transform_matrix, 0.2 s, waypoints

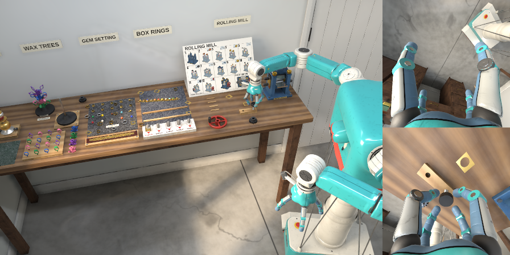R 489 -372 67, 0 1 -100, -95 -31 0, 38, tips 0 -26 123, 26 0 123, 0 26 123, -26 0 123. L 348 431 227, 1 0 -100, 0 -100 0, 126, tips 0 73 123, 73 0 123, 0 -73 123, -73 0 123. Base. Camera 579 1159 1252, 13 -73 -67, -99 -13 -5
right matrix: 0.310 -0.951 -0.005 0.489 -0.951 -0.310 0.009 -0.372 -0.010 0.002 -1.000 0.067; gripper: 0.038; thumb: 0.000 -0.026 0.123; index: 0.026 0.000 0.123; middle: 0.000 0.026 0.123; ring: -0.026 0.000 0.123
left matrix: 1.000 0.000 0.006 0.348 0.000 -1.000 0.004 0.431 0.006 -0.004 -1.000 0.227; gripper: 0.126; thumb: 0.000 0.073 0.123; index: 0.073 0.000 0.123; middle: 0.000 -0.073 0.123; ring: -0.073 0.000 0.123
base: 0.000 0.000 0.000

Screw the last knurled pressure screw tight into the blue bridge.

right matrix: 0.310 -0.951 -0.003 0.490 -0.951 -0.310 0.008 -0.372 -0.009 0.000 -1.000 0.058; gripper: 0.039; index: 0.026 0.000 0.124; middle: 0.000 0.025 0.123
left matrix: 1.000 0.000 0.007 0.347 0.000 -1.000 0.004 0.431 0.007 -0.004 -1.000 0.227
